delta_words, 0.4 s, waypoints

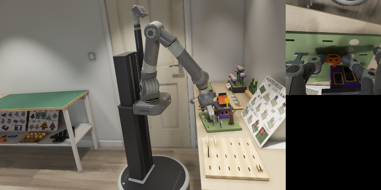R 375 604 1262, 23 97 6, 5 -8 100, 37, tips 0 -31 176, 30 103 172, 0 30 178, -30 106 172. Base. Camera 649, -4 31 95, 99 12 0

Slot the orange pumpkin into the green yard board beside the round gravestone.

R down 2 tipaway 0 close 15t500504499i500500500m500493499r500506495 B500500500
